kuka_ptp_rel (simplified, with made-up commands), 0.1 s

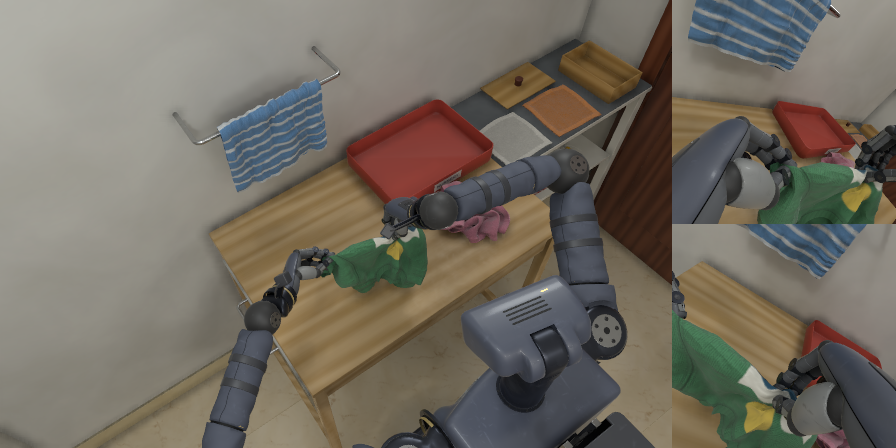R joints 117 32 -85 113 82 -92 88, 483 -57 1054, 1 9 -100, 100 -9 0, 0, tips 16 46 122, 22 59 126, 4 56 124, -13 52 121, -28 53 109. L joints 95 66 -87 113 121 -28 48, 514 102 1048, -16 -90 -40, -98 18 0, 0, tips 14 -53 118, 23 -59 126, 4 -58 126, -13 -52 122, -28 -53 109. Torso joints 561. Base. Camera -82 372 2099, 52 -26 -81, -54 -84 -8

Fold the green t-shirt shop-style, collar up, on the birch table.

; hold
